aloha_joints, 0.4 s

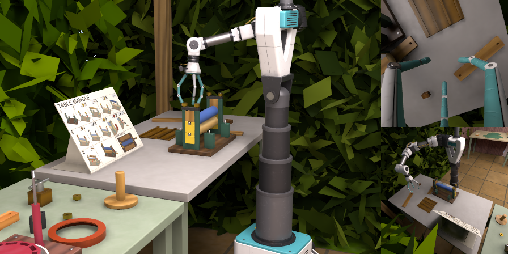R joints 80 47 -95 80 -89 73 -102, 573 -210 122, -1 13 -99, 70 -71 -10, 84, tips 0 -49 199, 42 24 199, -42 24 199. Torso joints 458. Base. Camera -894 2007 634, 54 -81 -24, -83 -55 -1
[1.389, 0.823, -1.653, 1.394, -1.550, 1.270, -1.785, 0.48, 0.000, -0.049, 0.199, 0.042, 0.024, 0.199, -0.042, 0.024, 0.199, 0.458, 0.000, 0.000, 0.000]

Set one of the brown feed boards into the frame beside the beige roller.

[1.361, 0.823, -1.617, 1.393, -1.575, 1.279, -1.785, 0.49, 0.000, -0.049, 0.199, 0.042, 0.024, 0.199, -0.042, 0.025, 0.200, 0.449, 0.000, 0.000, 0.000]
